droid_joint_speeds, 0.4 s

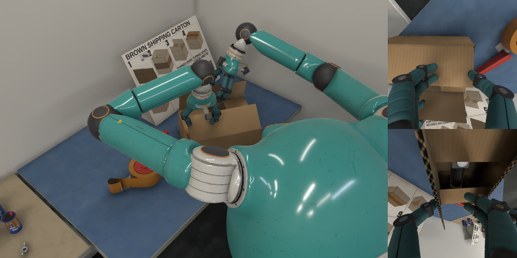R joints 81 23 -43 65 89 -89 -130, 524 54 996, -13 49 -86, -99 -7 11, 48, tips 0 -35 146, 12 30 146, -12 30 147. L joints 75 58 -54 123 78 -94 -15, 413 139 983, 21 -6 -98, 6 100 -5, 57, tips 0 39 146, 12 -36 147, -12 -35 146. Torso joints 482. Base. Camera -433 412 1786, 70 -20 -69, -28 -96 0

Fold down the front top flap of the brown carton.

[-0.19, 0.09, -0.02, 0.46, -0.06, 0.04, 0.26, 0.71, 0.000, 0.009, -0.001, 0.000, 0.000, 0.000, 0.000, 0.000, 0.000, -0.02, -0.11, -0.12, -0.15, -0.17, -0.01, 0.03, 0.55, 0.000, -0.003, -0.002, 0.000, 0.000, 0.000, 0.000, 0.000, 0.000, 0.000, 0.000, 0.000, 0.000]
